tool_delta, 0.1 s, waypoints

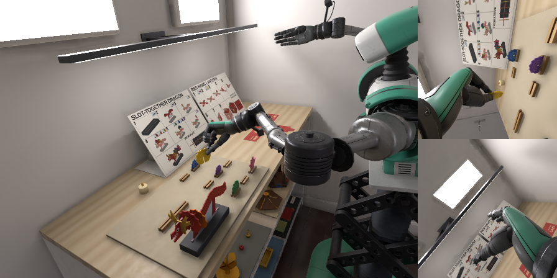R 312 88 1171, -99 14 -8, -8 2 100, 96, tips 15 -12 123, 21 106 124, 4 106 125, -13 107 122, -28 104 102. L -46 420 785, -64 65 -41, 62 12 -78, 0, tips 14 -39 125, 17 -52 126, 7 -44 67, -10 -41 59, -21 -40 54. Base. Camera 580, -4 43 90, 100 10 0

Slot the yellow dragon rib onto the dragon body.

R500500500500500500500 L447560519538508533500t503488496i501506498m500499498r500498498l500499499 B500499500
